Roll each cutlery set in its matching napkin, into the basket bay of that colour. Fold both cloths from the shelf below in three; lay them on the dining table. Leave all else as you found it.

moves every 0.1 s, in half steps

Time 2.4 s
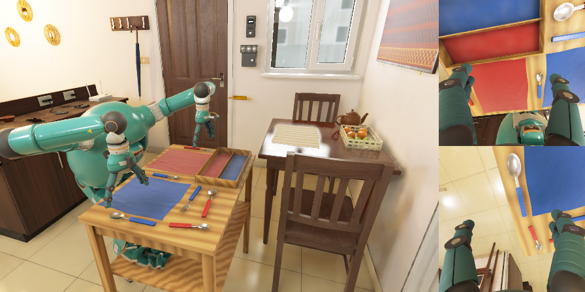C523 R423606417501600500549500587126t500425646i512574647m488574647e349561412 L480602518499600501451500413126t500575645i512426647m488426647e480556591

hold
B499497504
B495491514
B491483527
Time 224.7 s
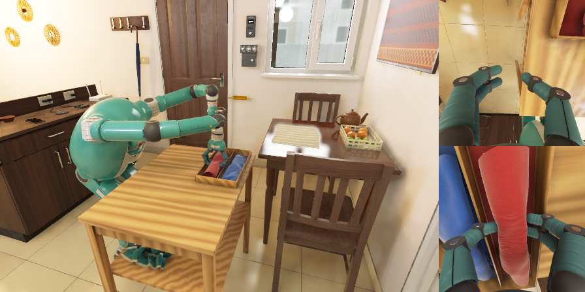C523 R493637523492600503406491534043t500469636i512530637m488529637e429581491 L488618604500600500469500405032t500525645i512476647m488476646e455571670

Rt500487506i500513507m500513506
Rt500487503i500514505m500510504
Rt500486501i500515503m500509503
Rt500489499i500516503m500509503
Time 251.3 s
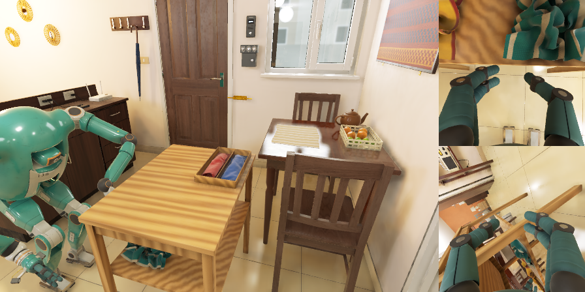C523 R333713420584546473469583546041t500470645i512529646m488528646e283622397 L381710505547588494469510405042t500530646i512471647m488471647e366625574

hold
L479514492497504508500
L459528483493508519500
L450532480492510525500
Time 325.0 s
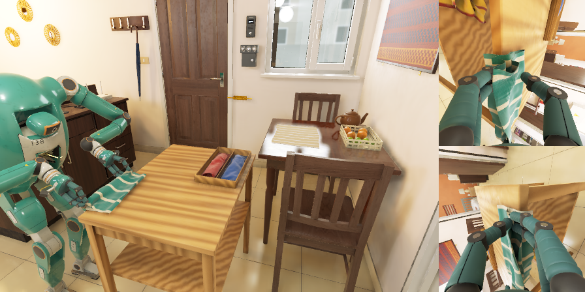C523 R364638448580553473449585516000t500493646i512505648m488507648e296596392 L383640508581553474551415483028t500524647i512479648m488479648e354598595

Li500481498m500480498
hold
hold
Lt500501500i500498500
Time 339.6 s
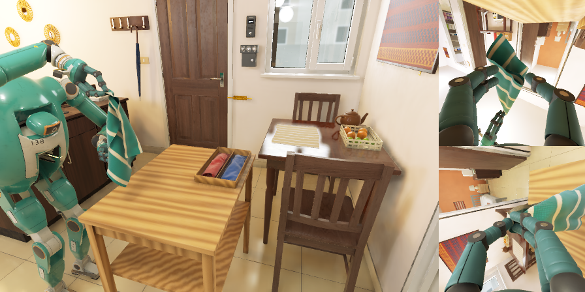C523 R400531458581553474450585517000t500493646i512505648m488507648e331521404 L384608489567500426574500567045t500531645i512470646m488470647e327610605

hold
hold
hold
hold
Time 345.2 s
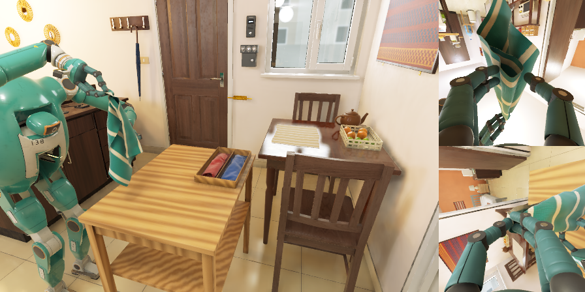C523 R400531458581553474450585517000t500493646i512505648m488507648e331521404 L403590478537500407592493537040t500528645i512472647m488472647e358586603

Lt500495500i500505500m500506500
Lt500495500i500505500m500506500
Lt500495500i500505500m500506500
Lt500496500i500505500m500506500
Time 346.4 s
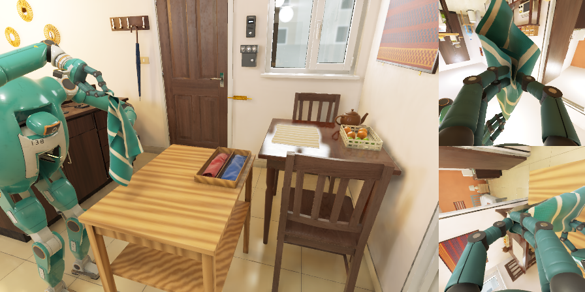C523 R400531458581553475450585517000t500493646i512505648m488507648e331521404 L403590478537500407592493537006t500513645i512489647m488492647e358586603

Lt500496500i500505500m500506499
Lt500496500i500505500m500506500
Lt500495500i500506500
Lt500495500i500506500
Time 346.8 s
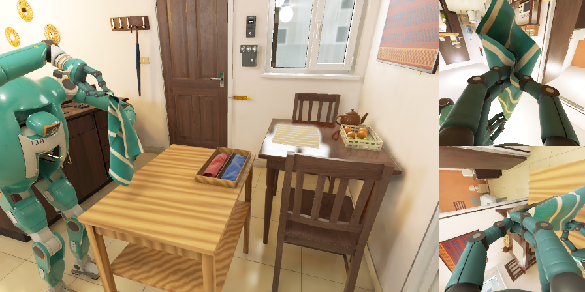C523 R400531458581553475450585517000t500493646i512505648m488507648e331521404 L403590478537500407592493537000t500511646i512493647m488496648e358586603

Lt500496499i500507499
Lt500494497i500505498m500507497
Lt500489495i500508496m500510495
Lt500485494i500510495m500513494
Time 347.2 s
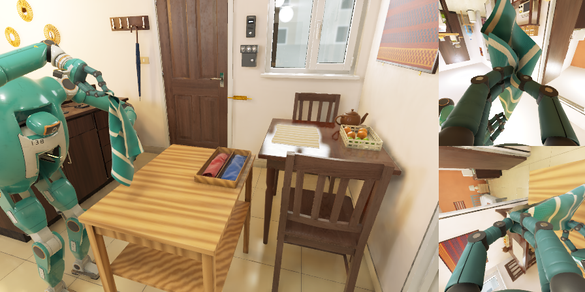C523 R400531458581553475450585517000t500493646i512505648m488507648e331521404 L403590478537500407592493537000t500510646i512496648m488496648e358586603

Lt500486494
hold
hold
hold
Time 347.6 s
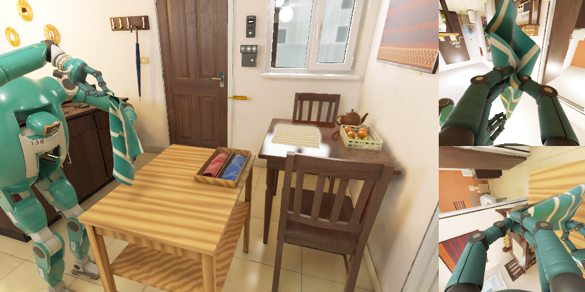C523 R400531458581553474450585517000t500493646i512505648m488507648e331521404 L403590478537500407592493537000t500509646i512496648m488497648e358586603

hold
hold
hold
hold
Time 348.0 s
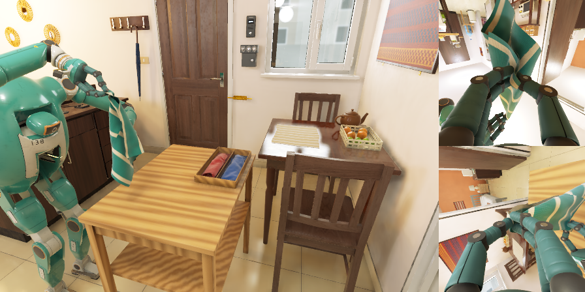C523 R400531458581553474450585517000t500493646i512505648m488507648e331521404 L403590478537500407592493537000t500509646i512496648m488497648e358586603

hold
hold
hold
hold
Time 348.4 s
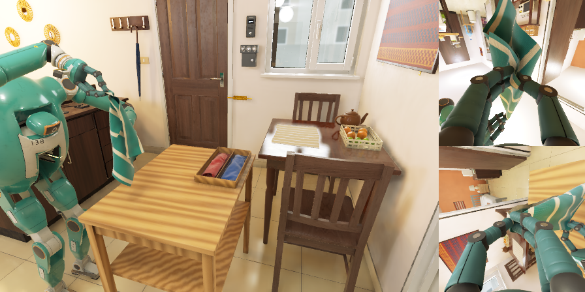C523 R400531458581553474450585517000t500493646i512505648m488507648e331521404 L403590478537500407592493537000t500509646i512496648m488497648e358586603

hold
hold
hold
hold
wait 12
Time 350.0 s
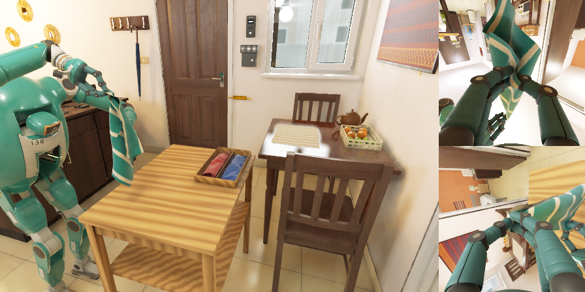C523 R400531458581553474450585517000t500493646i512505648m488507648e331521404 L403590478537500407592493537000t500509646i512496648m488497648e358586603

R500500498 L500500502504500500500
R498502494 L502498504508500499500
R497502492 L504496506510498497500
R497504492 L504498506510498497500
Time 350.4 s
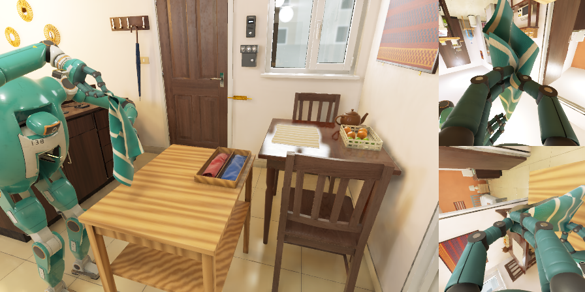C523 R400531457581553474450585516000t500493646i512505648m488507648e330521403 L404590479538503407592491537000t500509646i512496648m488497648e361581604

R497504490 L503496508512498497500
R497506490 L503496510512498495500
R497506490 L505496510514496495500
R497506488 L507494509516496497500
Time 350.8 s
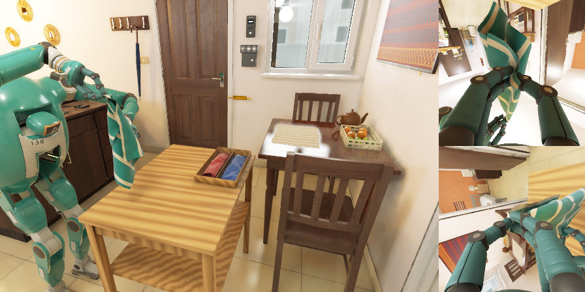C523 R399532455581553475450585517000t500493646i512505648m488507648e329522401 L405589481540511409591484538000t500509646i512496647m488497648e364571606

R497506486 L507492509516496495500
R495508486 L507494509516496495500
R495510488 L505492510518496495500
R497508486500502500500 L507490511518496495500
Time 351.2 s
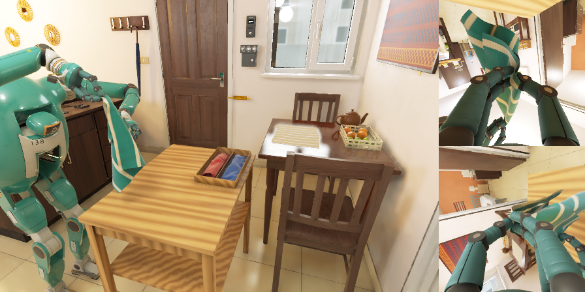C523 R398534452581553475450585517000t500493646i512505648m488507648e327523398 L406587483543520412589475538000t500509646i512496647m488497648e368557606

R497510486 L507492511519496492500
R495512486 L507492511519496492500
R495512484 L507488509519496492500
R495512484 L507488509519496492500
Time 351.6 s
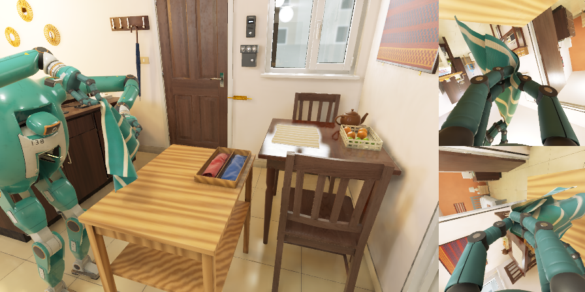C523 R398536449581553474450585517000t500493646i512505648m488507648e325525395 L408586486547529417587466537000t500509646i512496647m488497648e370545605

R495514486 L507488511521496492500
R497516486 L507488511521496492500
R497516486 L507486511521494490500
R497516486 L507486509523494490500
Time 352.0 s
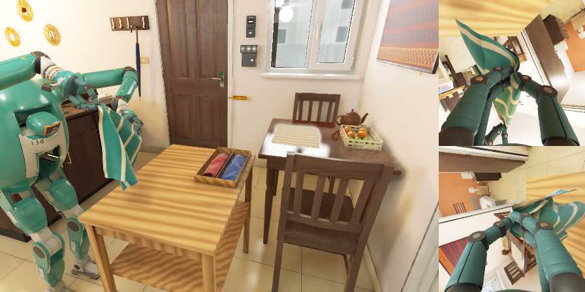C523 R397540445581553474450585517000t500493646i512505648m488507648e323527392 L409583489553540425582454533000t500509646i512496647m488497648e371534602

R495516486 L507484508523496490500
R495516486 L507484508521496490500e501448482
R497516486 L507486508521496490500e500454480
R497518488 L507484508521496490500
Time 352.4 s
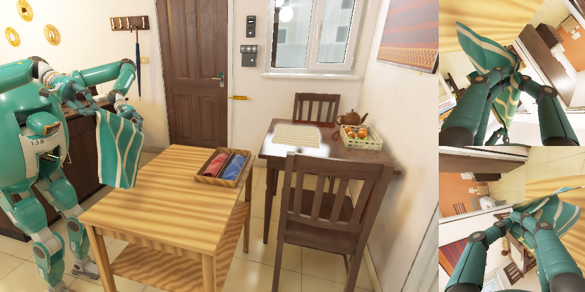C523 R396543443581553474450585517000t500493646i512505648m488507648e321529390 L411580491557547433578444527000t500509646i512496647m488497648e371523598

R497520488 L505484508521496490500
R497518488 L504484506521496490500
R497518490 L504484504521496490500
R497520492 L504484504521496488500
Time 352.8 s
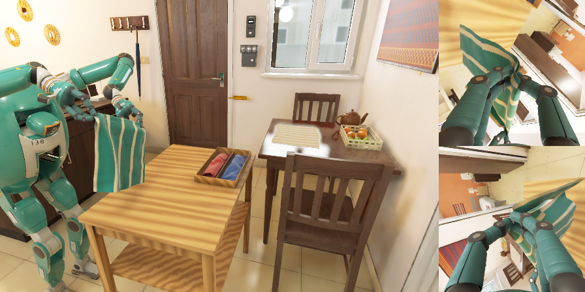C523 R395548440581553474450585517000t500493646i512505648m488507648e319531387 L412576492564553444572433518000t500509646i512496647m488497648e371516594

R497518492 L504484504521496488500
R497518492 L504484504519496490500
R497518492498500500500 L504484504519496490500
R499518492 L504484502519498490500
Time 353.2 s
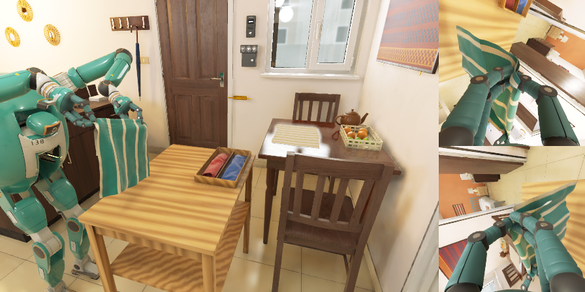C523 R395552438581553474450585517000t500493646i512505648m488507648e317533386 L413573494569556454566425509000t500509646i512496647m488497648e371510589

R500518494 L504484502517498491500
R500516496 L504486502517498491500
R498516496 L504488502515498491500
R498516496 L504486502515498491500
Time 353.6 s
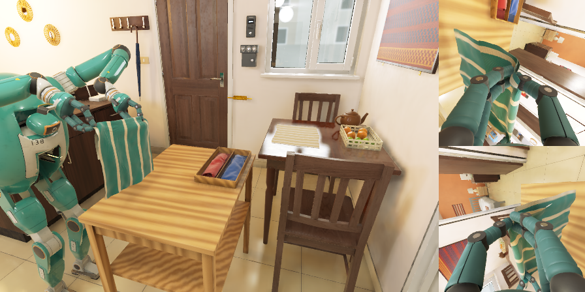C523 R395555437581553473450585516000t500493646i512505648m488507648e316535385 L415570494574556462560420500000t500509646i512496647m488497648e371506585

R500514496 L502488500515498491500
R500514496 L502486500513498491500
R500514496 L502490500511498493500
R500512498 L502490500511500493500
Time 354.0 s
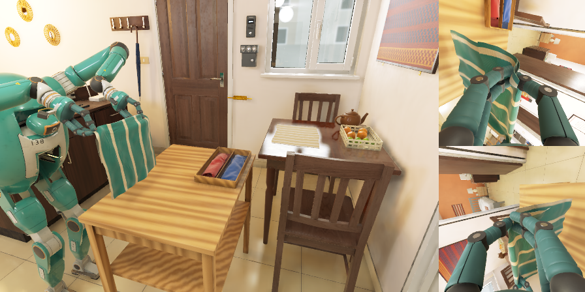C523 R394559436581553473450585516000t500493646i512505648m488507648e315537384 L415567494578555469555417492000t500509646i512496647m488497648e371503580

R500510500 L502492500511500493500
R500508500 L500492498510498495500e497484482
R500508498 L500492498508498495500e497486482
R500508498 L502494500508500495500e497490488
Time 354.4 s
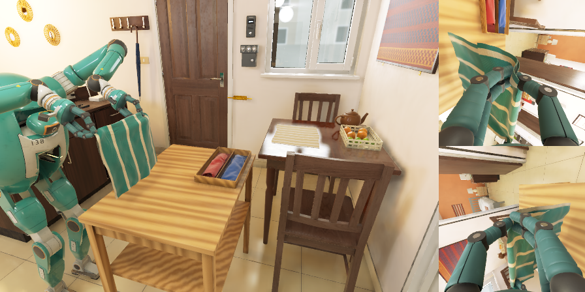C523 R395560436581553473450585516000t500493646i512505648m488507648e315538384 L415565494580554473552416486000t500509646i512496647m488497648e370500577

L502498500
hold
hold
hold
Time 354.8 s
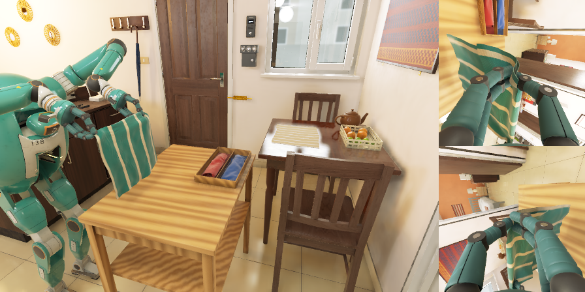C523 R395561436581553473450585516000t500493646i512505648m488507648e315539384 L416565494581553474551415484000t500509646i512496647m488497648e370500576

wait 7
B500502500
B500504500
B500505500
B501507500
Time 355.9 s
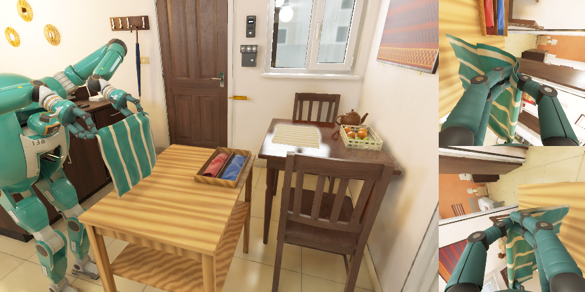C523 R395561437581553473450585516000t500493646i512505648m488507648e316539385 L416565496581553474551415484000t500509646i512496647m488497648e370500578

B501509500
B501511500
B500513500
B500514500
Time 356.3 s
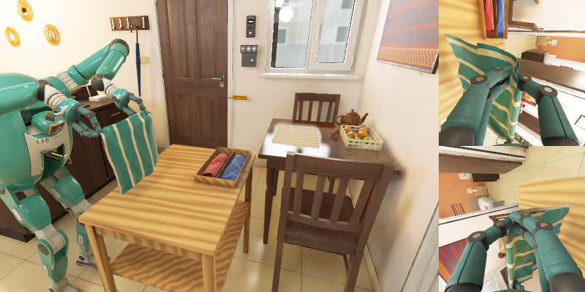C523 R397561441581553473450585516000t500493646i512505648m488507648e318539389 L418565500581553474551415484000t500509646i512496647m488497648e372500582

B501516500
B501517500
B501519500
B501521500
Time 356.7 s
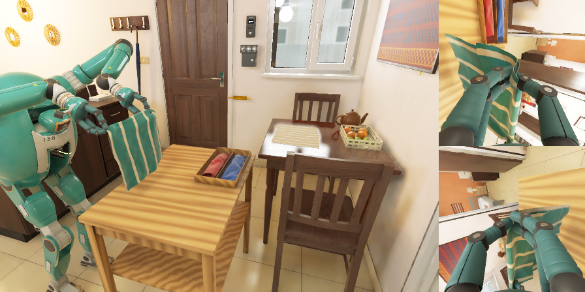C523 R399561448581553473450585516000t500493646i512505648m488507648e320539396 L421565507580553474551415484000t500509646i512496647m488497648e375500589

B501522499
B501524499
B501525500
B502527500
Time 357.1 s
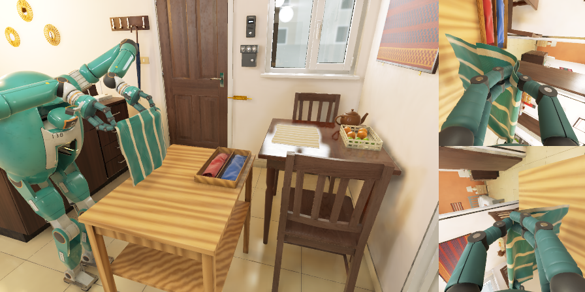C523 R403561458581553473450585516000t500493646i512505648m488507648e324539406 L424565517580553474551415484000t500509646i512496647m488497648e379500599

B502528500
B501529500
B501530500
B502531500
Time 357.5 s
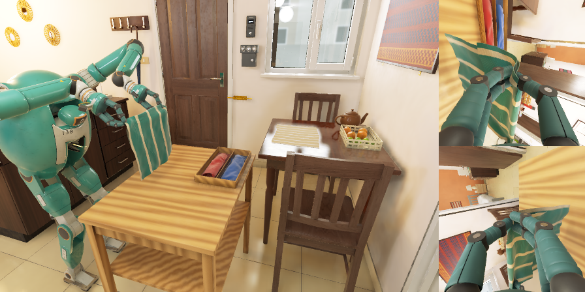C523 R407561470581553473450585516000t500493646i512505648m488507648e328539418 L429565529580553474551415484000t500509646i512496647m488497648e383500611

B502533500
B502534500
B502535500
B502535499
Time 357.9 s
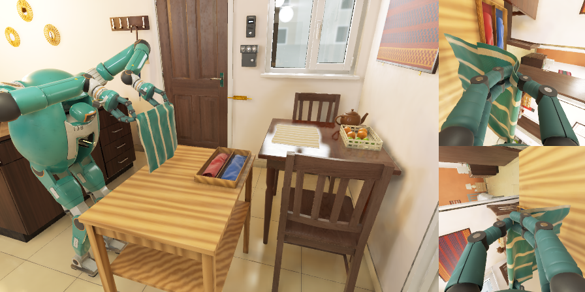C523 R413561484581553473450585516000t500493646i512505648m488507648e334539432 L434565543580553474551415484000t500509646i512496647m488497648e389500625

B501536499
B501537500
B502538500
B502539500
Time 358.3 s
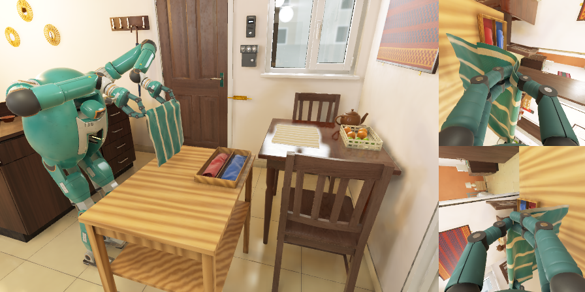C523 R418561499581553473450585516000t500493646i512505648m488507648e339539448 L440565558580553474551415484000t500509646i512496647m488497648e394500640

B502539500
B502539500
B502539499
B502540499
